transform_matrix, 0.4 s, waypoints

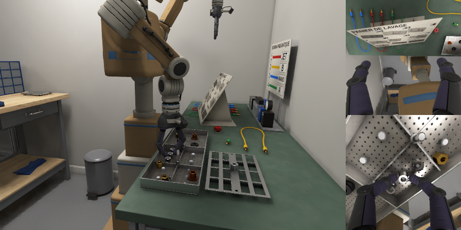R 226 -433 906, 0 0 -100, -77 -64 0, 21, tips 0 -20 145, 0 18 146. L 374 166 1357, 0 0 -100, 0 -100 0, 126, tips 0 75 146, 0 -74 147. Base. Camera 340 -1101 1218, -15 96 -25, 99 16 1
right matrix: 0.640 -0.769 0.003 0.226 -0.769 -0.640 0.001 -0.433 0.001 -0.003 -1.000 0.906; gripper: 0.021; thumb: 0.000 -0.020 0.145; index: 0.000 0.018 0.146
left matrix: 1.000 0.000 -0.002 0.374 0.000 -1.000 0.001 0.166 -0.002 -0.001 -1.000 1.357; gripper: 0.126; thumb: 0.000 0.075 0.146; index: 0.000 -0.074 0.147
base: 0.000 0.000 0.000

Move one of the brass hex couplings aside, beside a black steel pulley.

right matrix: 0.639 -0.769 -0.001 0.224 -0.769 -0.639 0.006 -0.435 -0.005 -0.003 -1.000 0.926; gripper: 0.026; thumb: 0.000 -0.021 0.145; index: 0.000 0.022 0.146
left matrix: 1.000 0.000 -0.001 0.374 0.000 -1.000 0.000 0.167 -0.001 0.000 -1.000 1.357
